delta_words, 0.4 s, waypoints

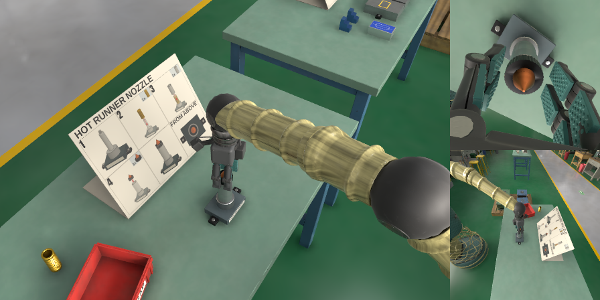R 1 914 709, 0 100 0, 27 0 96, 55. Camera 1067, 0 75 66, 100 0 0

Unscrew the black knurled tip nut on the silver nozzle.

R right 0 cw 10
